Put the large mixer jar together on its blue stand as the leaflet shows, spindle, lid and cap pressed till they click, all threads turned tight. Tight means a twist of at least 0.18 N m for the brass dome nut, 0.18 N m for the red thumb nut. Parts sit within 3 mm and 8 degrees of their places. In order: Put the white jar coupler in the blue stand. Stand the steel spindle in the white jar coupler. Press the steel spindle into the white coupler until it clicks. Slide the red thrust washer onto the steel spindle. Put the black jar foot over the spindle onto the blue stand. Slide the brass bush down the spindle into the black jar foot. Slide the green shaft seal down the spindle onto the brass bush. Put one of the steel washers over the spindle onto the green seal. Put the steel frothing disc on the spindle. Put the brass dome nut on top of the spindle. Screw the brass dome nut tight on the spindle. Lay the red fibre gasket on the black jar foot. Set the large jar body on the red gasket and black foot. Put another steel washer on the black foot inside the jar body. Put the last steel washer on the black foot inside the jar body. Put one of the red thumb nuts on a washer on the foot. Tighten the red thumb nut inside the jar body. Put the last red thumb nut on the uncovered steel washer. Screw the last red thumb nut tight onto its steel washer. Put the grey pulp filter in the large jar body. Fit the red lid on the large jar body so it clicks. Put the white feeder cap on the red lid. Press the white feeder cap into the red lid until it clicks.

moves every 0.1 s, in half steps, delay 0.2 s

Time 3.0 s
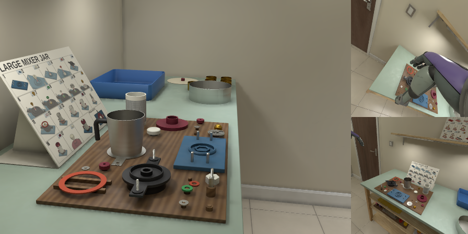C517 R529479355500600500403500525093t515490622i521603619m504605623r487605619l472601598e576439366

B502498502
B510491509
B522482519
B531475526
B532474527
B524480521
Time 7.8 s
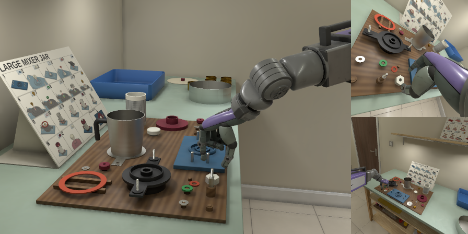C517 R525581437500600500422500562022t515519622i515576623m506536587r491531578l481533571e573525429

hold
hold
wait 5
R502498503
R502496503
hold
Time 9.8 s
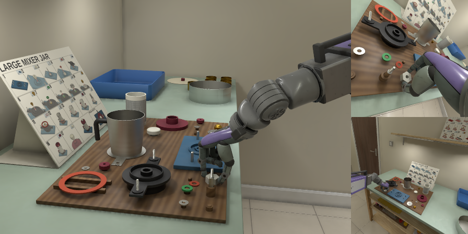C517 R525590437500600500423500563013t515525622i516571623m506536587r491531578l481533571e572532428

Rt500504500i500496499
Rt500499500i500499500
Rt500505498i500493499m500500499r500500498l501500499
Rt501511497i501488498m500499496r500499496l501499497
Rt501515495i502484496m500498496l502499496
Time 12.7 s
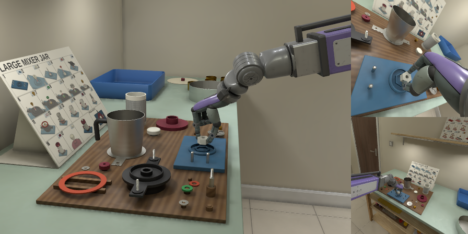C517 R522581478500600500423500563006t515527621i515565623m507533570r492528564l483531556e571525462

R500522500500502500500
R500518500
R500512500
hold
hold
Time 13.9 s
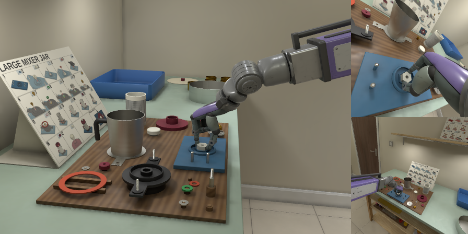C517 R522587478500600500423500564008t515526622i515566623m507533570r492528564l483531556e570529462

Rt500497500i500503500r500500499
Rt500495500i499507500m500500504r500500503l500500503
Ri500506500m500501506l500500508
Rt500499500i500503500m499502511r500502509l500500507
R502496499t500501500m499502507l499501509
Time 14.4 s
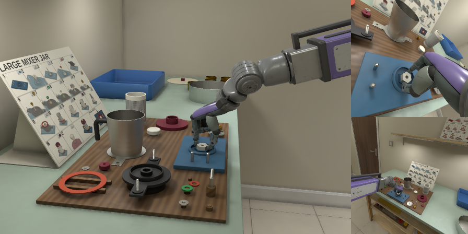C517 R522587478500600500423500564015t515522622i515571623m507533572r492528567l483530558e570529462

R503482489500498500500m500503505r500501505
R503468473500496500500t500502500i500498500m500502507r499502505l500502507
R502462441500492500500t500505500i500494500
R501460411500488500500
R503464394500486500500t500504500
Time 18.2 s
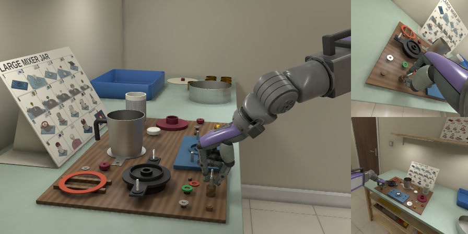C517 R523585422500600500409500541000t515537622i516560622m507536586r491531578l482532570e573528422

Rt501509496i501494499m500498496r500499496l501499496
Rt501510496i501491498m500498496r500499496l502499496
Rt500511497i501490498m500498496r500499496l502499496
Rm500498496r500499496l502500496
Rt501512496i502490497m500498496r500499496l501499496
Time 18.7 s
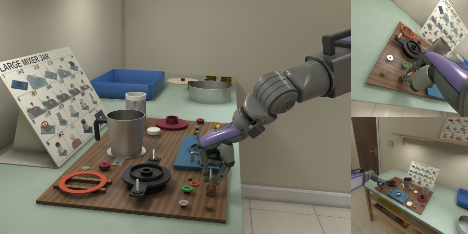C517 R523585422500600500409500541000t516540621i516561622m507535584r491531575l482531567e573528422

Rt501514495m500498496r500499496l501499496
Ri502489497m500499496r500499496l500499496
R501490502t501514495m500499496r500499496
R501472502i501488497m500499496r500499496l500500498
R502458511m500499496r500500496l501501498
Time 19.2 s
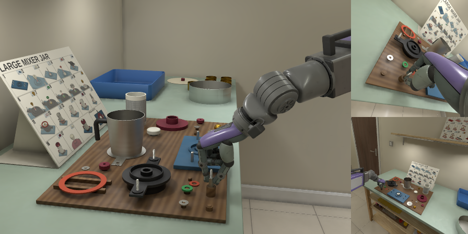C517 R523585422500600500409500541000t515541622i517560622m506534581r492529570l484530561e573528422

R502448527t502514494i502486496m501499496r500500496
R501450553t502516493i502486496m501499496l500501499
R501462585m501499496r500500497
R500472607m500499496r500500497
R499478614m500499496
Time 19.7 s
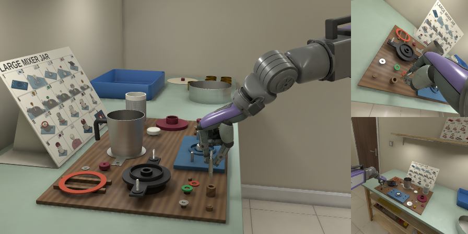C517 R523574428500600500409500541000t516541622i516560622m507534577r492528566l484531557e574519427

R499484614m500499496
R499490614
R500496611
R500502607
R501512590
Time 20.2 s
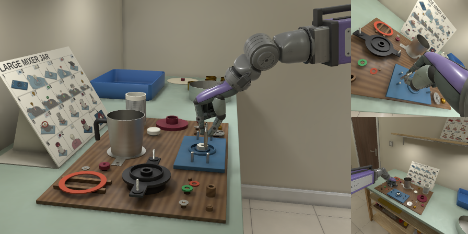C517 R523569458500600499409500541000t515541622i516560622m507533571r492528564l483531556e574515451

R502522559
R502520531
hold
hold
hold
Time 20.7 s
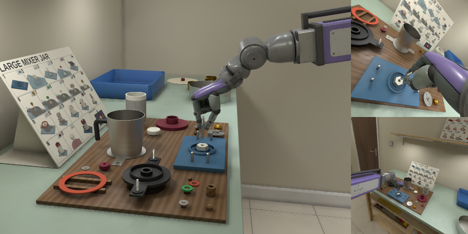C517 R523572477500600500409500541000t515541622i516560622m507533571r492528564l483531556e574518467

hold
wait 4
R501500502
hold
hold
hold
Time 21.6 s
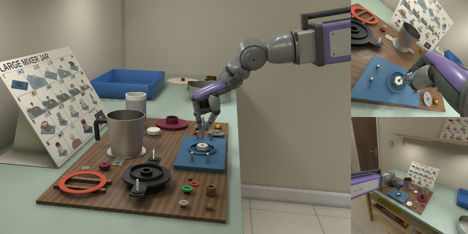C517 R523573477500600500409500541000t515541622i516560622m507533571r492528564l483531556e574518467

R503504501498498501500
R505510501
R505506501498498501500
R503502501
R501504502t503517492i502487496m500500499
R501508502
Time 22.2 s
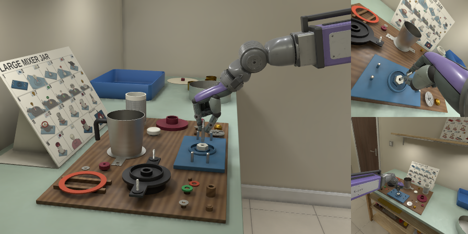C517 R523575477500600499408500540000t515541622i516560622m507533571r492528564l483531556e575519467

R503512501
R503512501t502515493i502485496
R501512502
R501512502
hold
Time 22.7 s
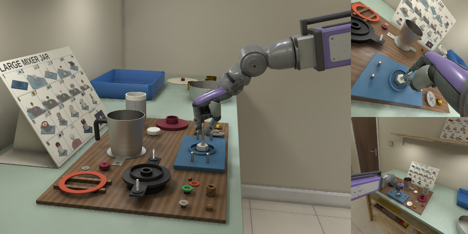C517 R523577478500600499408500540000t516542621i516561622m507533571r492528564l483531556e575522467

hold
hold
Rt501508497i501493498r500500499
R500498500500498500500t500501500i500501500r500500501l501500500
Rt500499500r499500500l500500499
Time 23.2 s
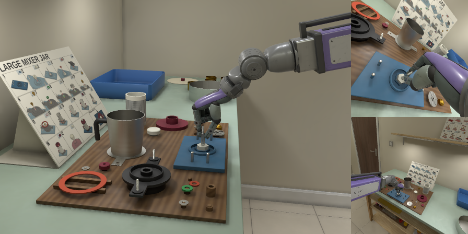C517 R523579478499600499408500540000t516542621i516560622m507533570r492528564l483531556e575523468

R501496502r500500499l499500500
R503480501t500499500i500499500r500500499l500500501
R503462501t500499499i500501500l500500501
R503452501500504500500t500495500i499504501m500500501r500500501
R505454497500508500500t500490500i499506501m500500503r500501505l500500505
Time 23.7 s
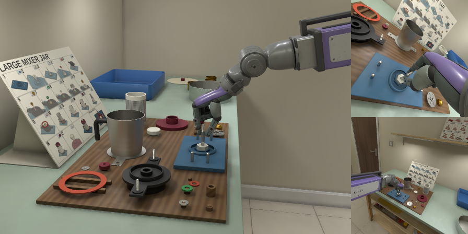C517 R523577478500600499408500539000t515540622i516563622m507533570r492528564l482531556e575522468

R508470493500512500500i500504500m500502510r500501505l500500509
R509488492500518500500i500501500m500501507l500501510
R509498492500520500500i500499500m499502510r499502508l500501505
R509498492502520499500m499502507l500502504
R511498491502520499500m499502507r499501506l500501502
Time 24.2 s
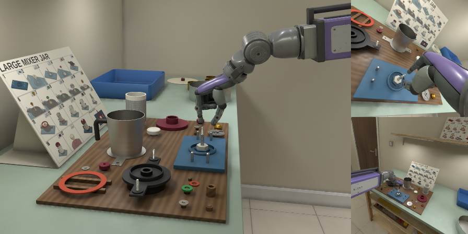C517 R525569476499600499413500549005t515530622i515567623m507534578r492529571l482531565e576514464

R509498492500516500500m500501503r500501503l500501505
R505500497500510500500m500501502
R503500501
R503506501
R501512502
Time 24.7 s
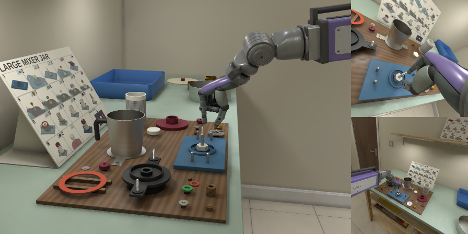C517 R526569474500600500421500561006t515530622i515566623m506536586r491531578l482532570e576514459

R501516502
R501516502
R501516502
R501522502
hold
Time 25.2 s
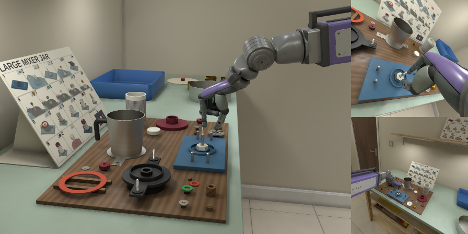C517 R527571474499600500421499561006t515530622i515566623m506536586r491532578l482533570e576517459

R502522499
hold
hold
R501512502
R501504502
R500494500
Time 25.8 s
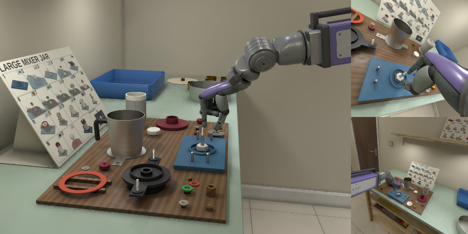C517 R527571474497600501421497561006t515530622i515566623m506536586r491532578l482533570e576517459

R500484500t500498500i500502500
R497470495t500494500i500506500
R497464488t500491500i500508500
R495480480t500491500i500508500
R493496476
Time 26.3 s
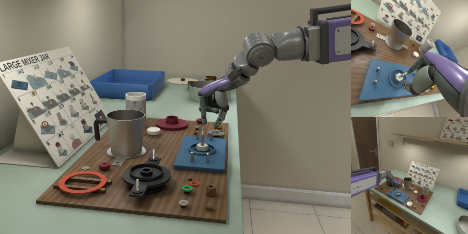C517 R526569474499600500421499561008t515529622i515567623m506536586r491532578l482533570e576514459

R496502486
hold
hold
hold
Rt500499501i500502500
Rt500493502i500509500
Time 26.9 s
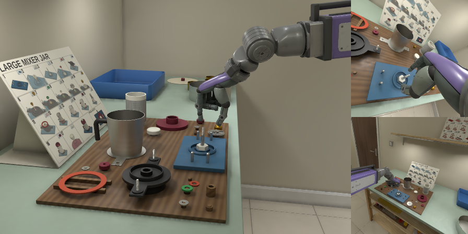C517 R525566469500600500421500561022t515519622i515576623m506536586r491532578l482533570e575512455

Rt500483502i500518498
Rt500476500i500523496
Rt500478499i500519496
hold
Rt500494499
hold
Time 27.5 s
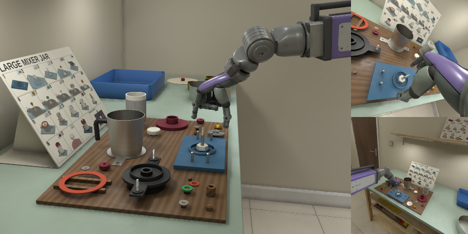C517 R525566469500600500421500561057t515496623i515599620m506536586r491532578l482533570e575512455

hold
R500502496500498500500t500504500i500497501
R497504490498496501500t500507500i500494502
R495508484498492501500t500510500i500491503
R495512480497490502500t500510500i500490503
R493518472495488503500t500509497i500490498
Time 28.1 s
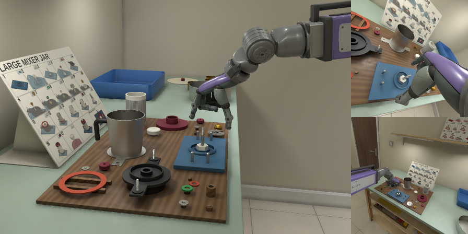C517 R525566468500600499420500559060t515494622i515601619m506536586r491532578l482533570e574513455

R490522464495486503500t500511490i500490491
R488524460495484503500t500510488i500490486
R489524458495482503500t500508488i501490486
R488526456493482504500t501508492i501490492
R488526456493482504500t502509494i502490496
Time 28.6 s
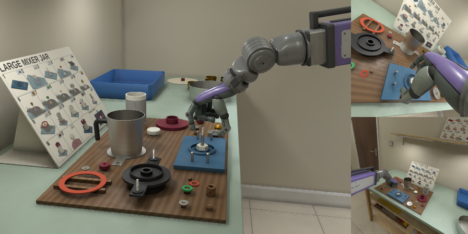C517 R522571460498600496414500551037t515509616i515586617m506536586r491532578l482533570e574517452

R486526457493482504500t501506497i500497499
R488528456492482502500t500504498i500498499
R489528458492482502500t500501500i500499500
R487528459492482502500t500503500i501495499m500499499r500499498l501500499
R488528460494484501500t500501499i500499500m500500501r500500499l501500500
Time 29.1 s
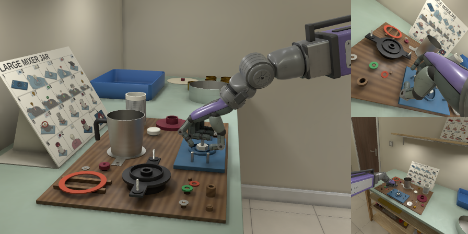C517 R518579447496599490406500534019t517521605i517574605m506536586r491532578l482533570e572524448

R489524465494484501500t500501499i500499499m500500501
R493522472494488501500t500504499i500496499m500500499r500500498l500500499
R495520480497492502500t501500500i500500501m500501500r499500500l500500501
R497514488498494501500t500503499i500497499m500500499r500499499l501500500
R499510494498496501500t501499500i500502501m500500501r500500501l500500501
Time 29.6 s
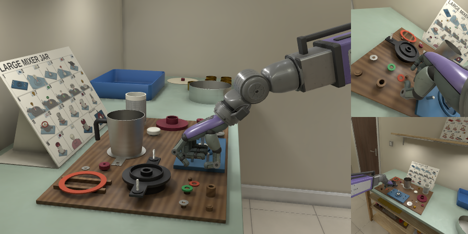C517 R515587436497599484402500519015t517523604i517571605m506536586r492532578l482532570e568531445

Rm500500501
Rt500499500
R501498502
hold
hold
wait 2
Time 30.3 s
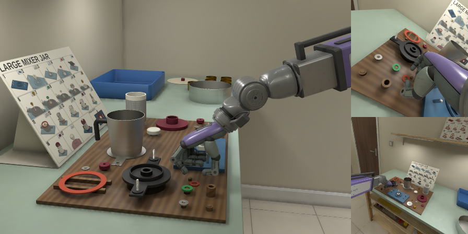C517 R514590434497598483401500516014t517524604i517571606m506536587r491531578l481532570e568533444

R501512502
R502524503
R502528503
R501524502
R503514501
hold
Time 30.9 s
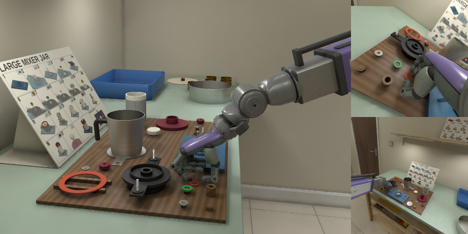C517 R514595434497598483401500516014t517524604i517571606m506536587r491531578l481532570e567537444

R501502502t500501500i500498500
Rt500505500i500495500
hold
Ri500496500
R503500501t500502500i500496500
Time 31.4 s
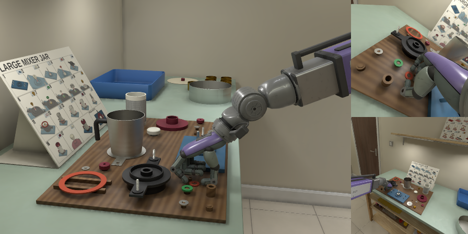C517 R514596434496598483401499516013t517525604i518570605m506536587r491531578l481532570e567539444

Rt500502500i500496500
Rt500502500i500496500
Rt500503500i500496499
Rt500501501i500498500
Rt500500499i500499499m500500498r500499498l501500499
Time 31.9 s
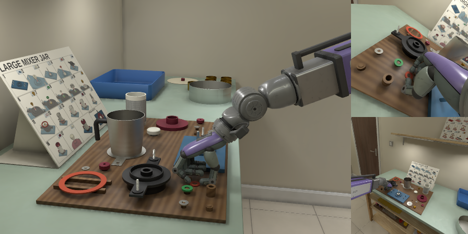C517 R514596434497598483401500516005t517530604i518563605m506536587r491531578l481532570e568539444

Rm500499496r500499496l501500498
Rt500502499i500498499m500498496l501499497
Rm500498496r500499496l501499497
hold
Rm500499497r500499497l501500498
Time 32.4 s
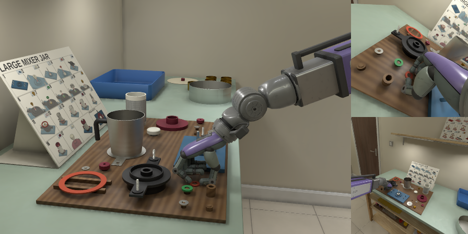C517 R514596434497598483401500516003t517531603i518562604m506535583r492531575l482532567e568539444

R501498502
R499482503
R501460506
R505434525
R510420545
R515424570
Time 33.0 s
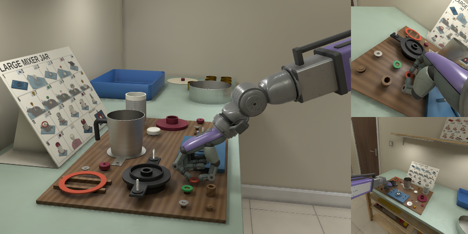C517 R514592434497599483401500516002t517531604i518563604m506534580r492530573l482531565e568535445

R519438591
R520454602
R522466605
R520474606
R519480600
